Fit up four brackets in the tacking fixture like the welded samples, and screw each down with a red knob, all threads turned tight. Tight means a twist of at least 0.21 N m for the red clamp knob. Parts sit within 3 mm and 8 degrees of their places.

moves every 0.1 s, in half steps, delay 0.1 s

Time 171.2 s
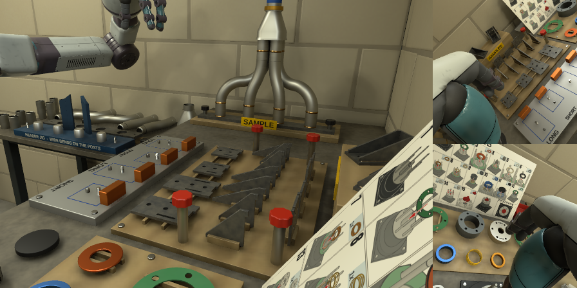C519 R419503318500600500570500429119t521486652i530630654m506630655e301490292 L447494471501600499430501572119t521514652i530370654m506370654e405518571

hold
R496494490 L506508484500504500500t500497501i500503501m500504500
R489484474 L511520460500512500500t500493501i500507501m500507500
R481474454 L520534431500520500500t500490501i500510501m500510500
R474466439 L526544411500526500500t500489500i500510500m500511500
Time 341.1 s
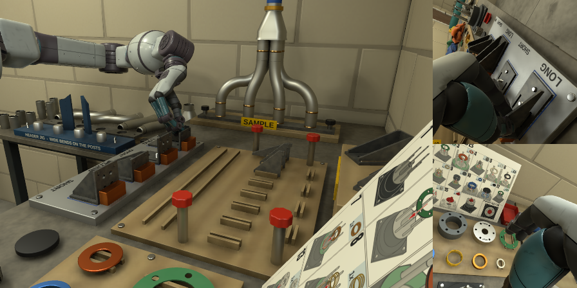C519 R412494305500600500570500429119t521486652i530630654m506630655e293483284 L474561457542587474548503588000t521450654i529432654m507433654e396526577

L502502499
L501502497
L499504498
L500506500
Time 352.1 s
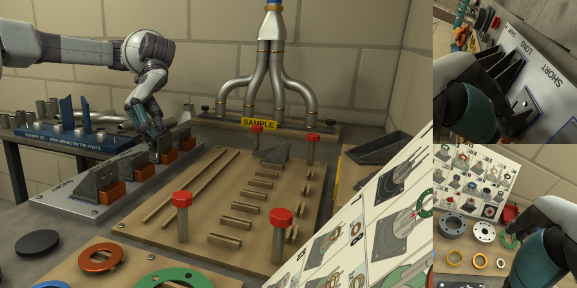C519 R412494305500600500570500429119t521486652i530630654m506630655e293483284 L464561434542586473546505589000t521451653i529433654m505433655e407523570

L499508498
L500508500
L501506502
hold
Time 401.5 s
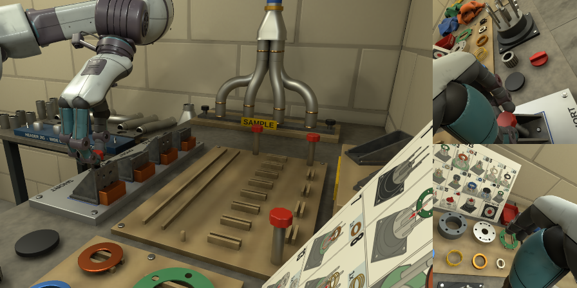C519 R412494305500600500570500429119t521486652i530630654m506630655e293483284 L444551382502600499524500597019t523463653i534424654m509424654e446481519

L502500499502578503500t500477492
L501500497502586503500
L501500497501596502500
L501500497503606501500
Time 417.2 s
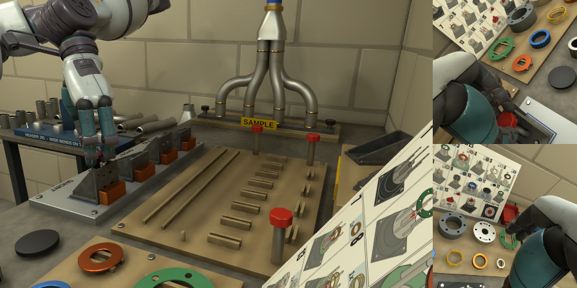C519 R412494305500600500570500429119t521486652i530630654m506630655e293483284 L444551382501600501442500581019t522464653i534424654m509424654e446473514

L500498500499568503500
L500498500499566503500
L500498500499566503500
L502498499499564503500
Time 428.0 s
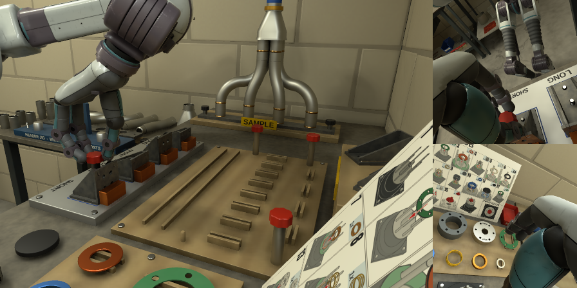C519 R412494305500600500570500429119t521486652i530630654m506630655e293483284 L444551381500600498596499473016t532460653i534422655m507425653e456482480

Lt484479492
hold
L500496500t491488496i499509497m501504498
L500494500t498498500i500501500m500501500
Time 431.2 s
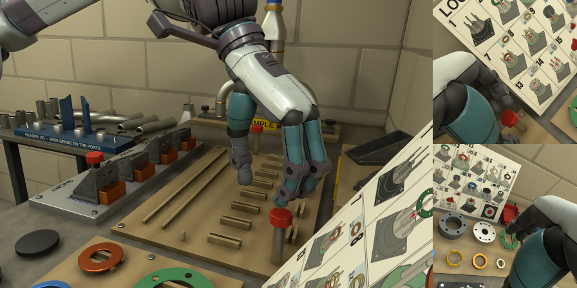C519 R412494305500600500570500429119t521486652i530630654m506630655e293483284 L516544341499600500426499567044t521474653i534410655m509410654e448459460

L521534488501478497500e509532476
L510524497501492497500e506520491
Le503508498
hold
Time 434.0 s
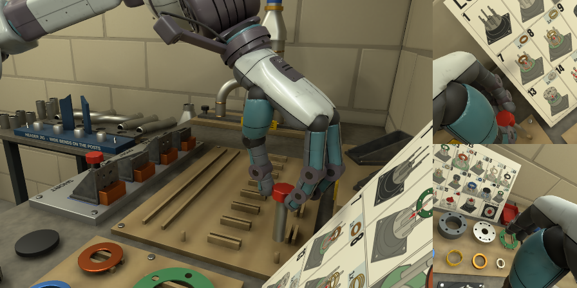C519 R412494305500600500570500429119t521486652i530630654m506630655e293483284 L519545339501600500417500555019t521462653i534424655m509422654e452469457

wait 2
L500498500
L501498502
L501498502
hold
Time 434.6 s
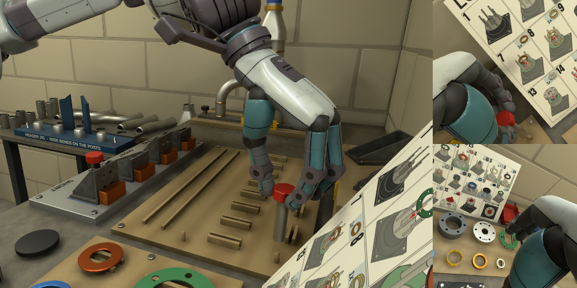C519 R412494305500600500570500429119t521486652i530630654m506630655e293483284 L520545339501600500417500555019t521462653i534424655m509422654e452469457

hold
L479496520500492500500e506506529
L455490541500482500500e506498552
L433488564500474500500
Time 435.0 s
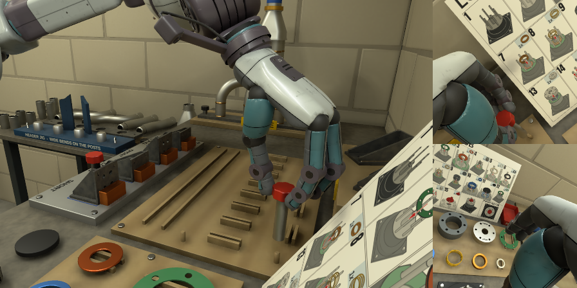C519 R412494304500600500570500429119t521486652i530630654m506630655e293483284 L518545340501600501416500554019t521462653i534424655m509422654e452469459

L422486576500470500500
L416488581500468500500
L413490581501466502500
L413492581503466501500
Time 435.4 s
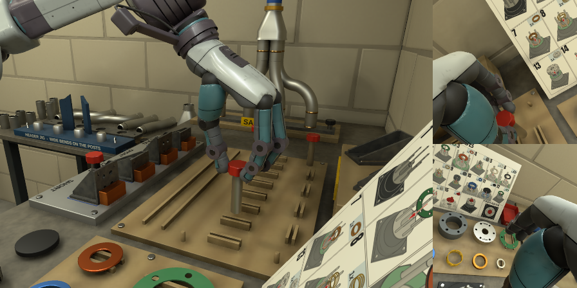C519 R412494305500600500570500429119t521486652i530630654m506630655e293483284 L504543354501600499407501536019t521462653i534424655m509422654e451464474

L416492581504466502500e488480557
L416490581502466503500
L414492582501466502500
L414492582503466501500
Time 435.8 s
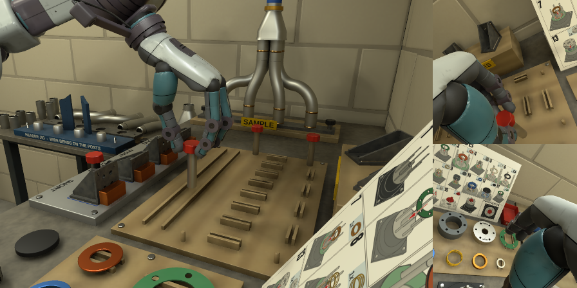C519 R412494305500600500570500429119t521486652i530630654m506630655e293483284 L486541370501600499401501513019t521462653i534424655m509422654e448460487

L414492582504466502500
L413490581504466502500
L414490582504466502500
L414492582504466502500
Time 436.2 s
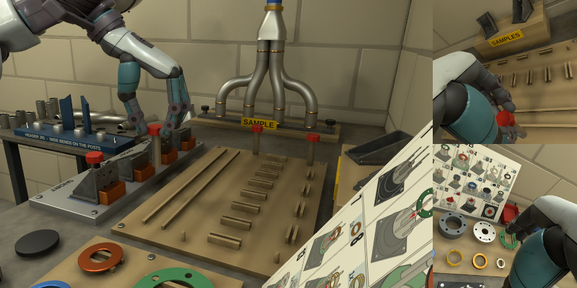C519 R412494305500600500570500429119t521486652i530630654m506630655e293483284 L469539387501600499401501489019t521462653i534424655m509422654e445456497

L417496579502466503500
L428514570501470502500
L443534556504476502500
L466548532504486502500
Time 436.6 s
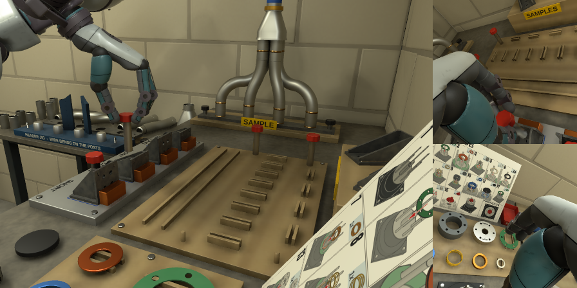C519 R412494305500600500570500429119t521486652i530630654m506630655e293483284 L453539403501600498406501467019t521462653i534424655m509422654e442455504

L488548512
L498532501t503476492i497514495
hold
hold
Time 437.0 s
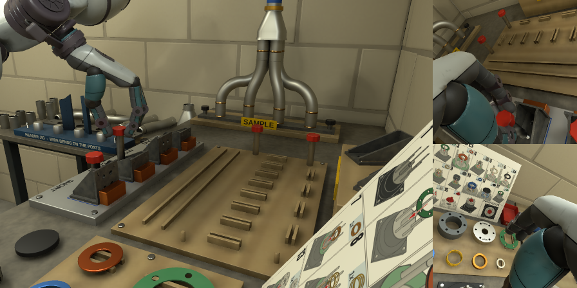C519 R412494305500600500570500429119t521486652i530630654m506630655e293483284 L448548407500600500408500461019t521462653i534424655m509422654e443456503

hold
hold
L502504499
L502508499
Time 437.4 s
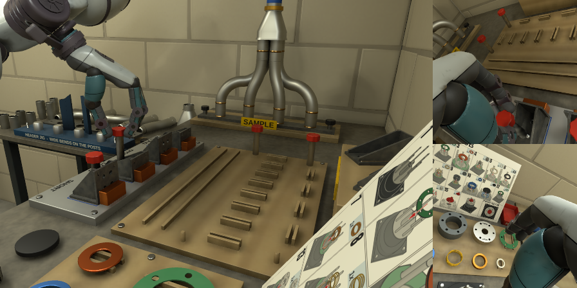C519 R412494305500600500570500429119t521486652i530630654m506630655e293483284 L448548407500600500408500461019t521462653i534424655m509422654e443456503

L502512499
L500512500
L498512501
L498510501500508500500
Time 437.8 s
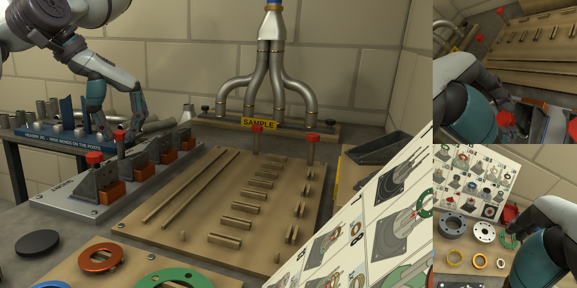C519 R412494305500600500570500429119t521486652i530630654m506630655e293483284 L449550407500600500408500461019t521462653i534424655m509422654e444457502

L498506501500542500500
L500502500500582500500
L499502503498602501500
L499502503498602501500e478608645
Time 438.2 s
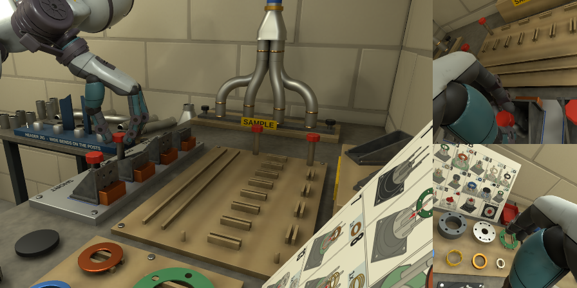C519 R412494304500600500570500429119t521486652i530630654m506630655e293483284 L448551407500600501401500488019t521463653i533424654m508422654e443461511

L498502501498596501500
L500502500498590501500
L500502500498586501500
L500502500498582501500
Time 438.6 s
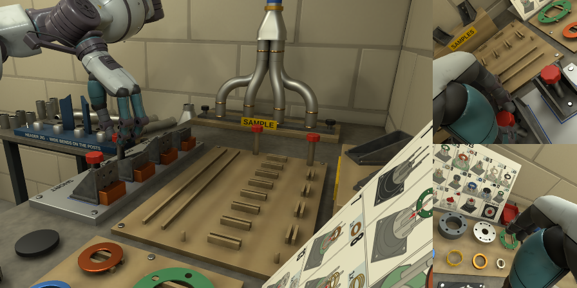C519 R412494305500600500570500429119t521486652i530630654m506630655e293483284 L448551407501600501415500553019t521463653i533424654m508422654e438481536

L500502500498580501500
L500502500499578503500
L500502500499576503500
L500502500499576503500
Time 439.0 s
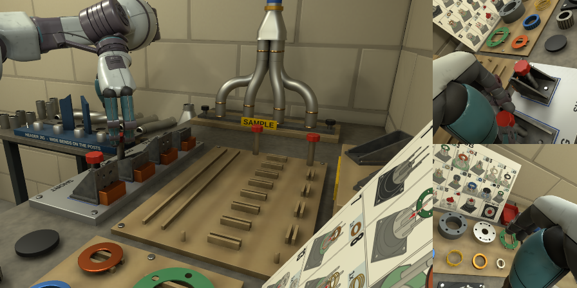C519 R412494305500600500570500429119t521486652i530630654m506630655e293483284 L448551407502600501457500590019t521463653i533424654m508422654e433496546

L500502500499576503500
L500502500499576503500e514478477
L500502500501576502500
L500502500501578502500
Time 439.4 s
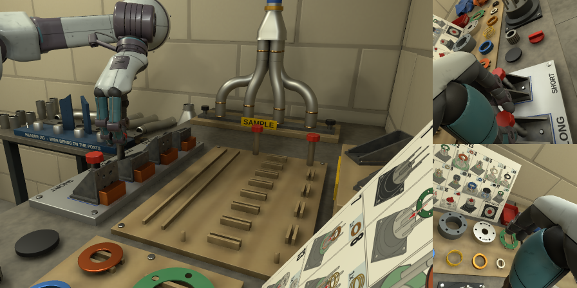C519 R412494305500600500570500429119t521486652i530630654m506630655e293483284 L448551408501600500509500600019t521463653i533424654m508423654e434495545

L500502500501580502500
L500502500501584502500
L500504500503594501500
L500502500503604501500
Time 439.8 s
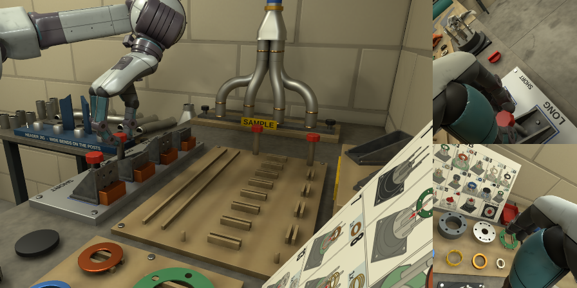C519 R412494305500600500570500429119t521486652i530630654m506630655e293483284 L448551408501600499561500579019t521463653i533424654m508423654e440486534

L502502499503610501500
L502502499503612501500
L500502500503612501500
L500502500504610500500
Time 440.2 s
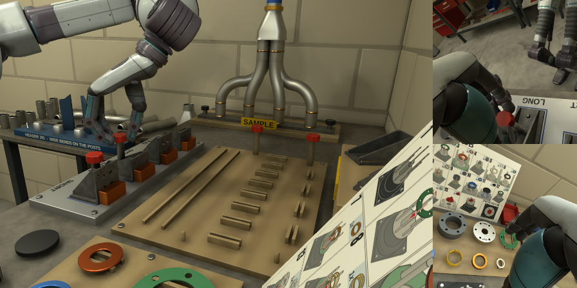C519 R412494305500600500570500429119t521486652i530630654m506630655e293483284 L449551408501600498599499517019t522463653i533424654m508423654e447476513

L499502498503610498500
L501502497503610498500
L500502500503612498500
L500502500503604498500
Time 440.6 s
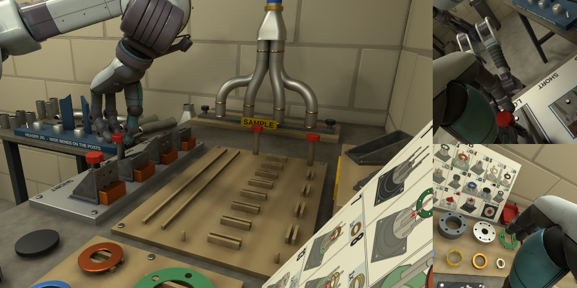C519 R412494305500600500570500429119t521486652i530630654m506630655e293483284 L449551407500600498582499443019t522463653i533424654m508423654e451470494

L500502500503568498500
L500502500502528499500
hold
hold
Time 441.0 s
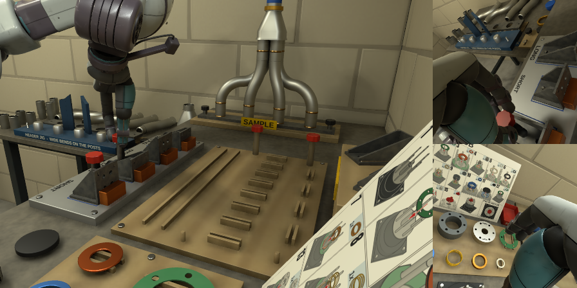C519 R412494305500600500570500429119t521486652i530630654m506630655e293483284 L449551407500600499545499411019t522463653i534424654m509423654e451468487

L498494501t501481495i499510497m500507497
L497486499501496497500t500494498i500503499m500503499
L497482499502484499500t500501500i499500500m500499500
L497478499502466499500i499499500
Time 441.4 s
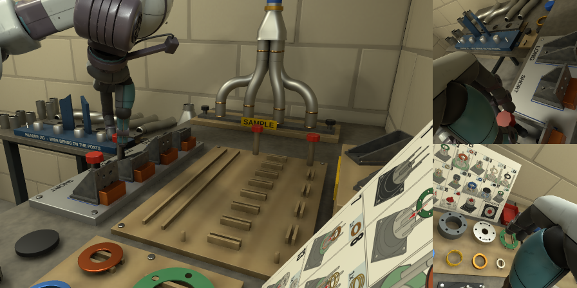C519 R413494305500600500570500429119t521486652i530630654m506630655e293483284 L449551407500600499546499411020t522463653i534423655m509422654e451467487

L498484501499436498500
L501494502499408498500t500500499i500500499m500499500
L504500502500394500500t500503500i500498500m500497500
L503502501499392503500t500507500i500492500m500493500
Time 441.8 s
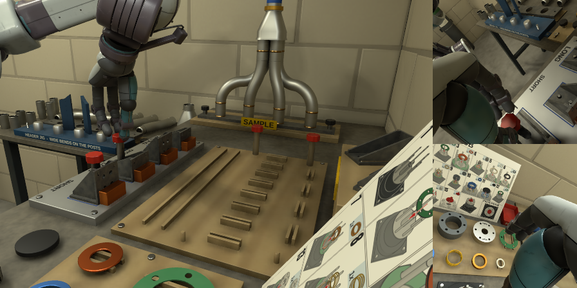C519 R412494305500600500570500429119t521486652i530630654m506630655e293483284 L448548407502600499578498437023t522465653i533422655m509421654e450468492

L501502502498392501500t500506500i500492500
L499500503498390501500m500496501
L499498503498390501500t500501500m500498501
L499500503497392499500
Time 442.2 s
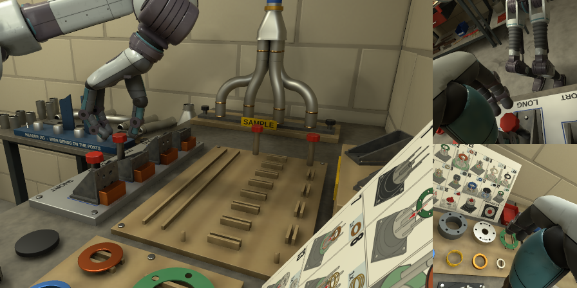C519 R412494305500600500570500429119t521486652i530630654m506630655e293483284 L449548407501600500600499508036t522471653i534414654m509415654e448472509

L501500502497394499500
L498500501497396499500e460562608
L498500501497402499500
L498500501497410499500
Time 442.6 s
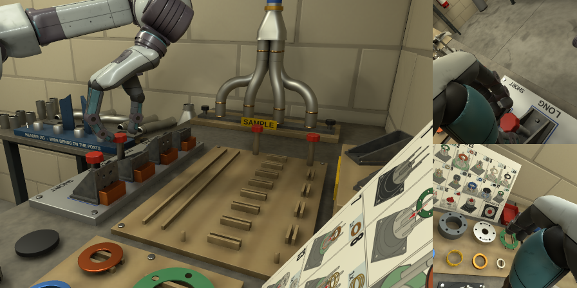C519 R412494305500600500570500429119t521486652i530630654m506630655e293483284 L449548407501600501568498574037t522471653i534414654m509414655e441481530

L500500500497416499500
L499500498497420499500
L499500498498422497500
L499500498498422497500
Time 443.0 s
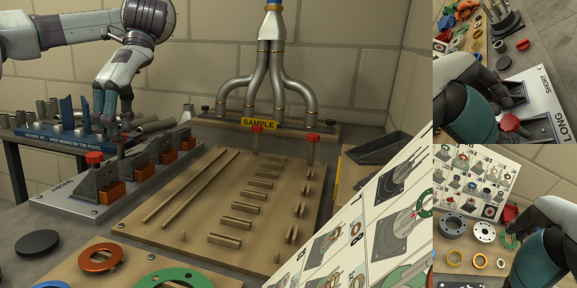C519 R412494305500600500570500429119t521486652i530630654m506630655e293483284 L449548408500600501513499599037t522471653i534413654m509414655e435491543

L498500501499422498500
L498500501499422498500
L500500500501422497500e507476489
L499500498501420497500
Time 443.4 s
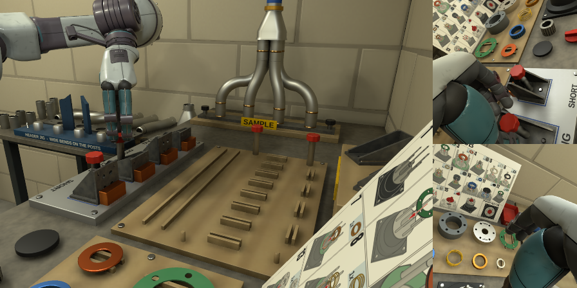C519 R412494305500600500570500429119t521486652i530630654m506630655e293483284 L448548408499600500454500589037t522471653i534413654m509414655e433493546

L499500498501420497500
L501498497500418496500
L502500499501414497500
L499500498501410497500
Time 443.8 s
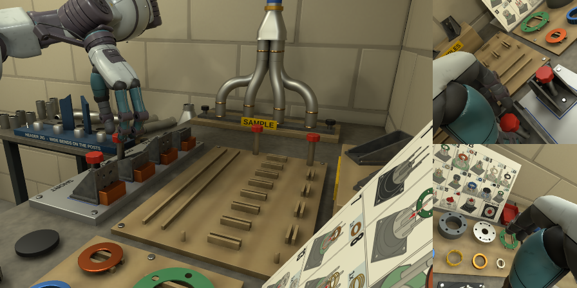C519 R412494305500600500570500429119t521486652i530630654m506630655e293483284 L448548407499600499417500556037t522471653i534413654m509414655e436481538

L500500500503404498500
L499500498503398498500e519394355
L501500497503394498500
L501500497503410498500
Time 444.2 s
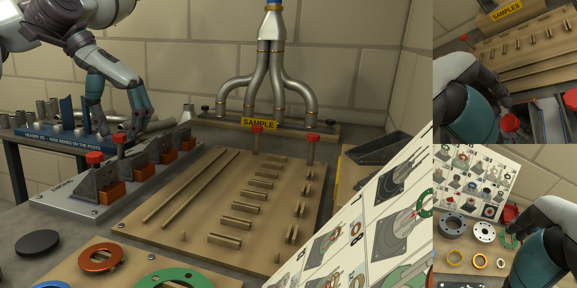C519 R412494305500600500570500429119t521486652i530630654m506630655e293483284 L448548408499600499400499493037t522471653i534413654m509414655e440459515

L500498500503450498500
hold
L499500503
hold
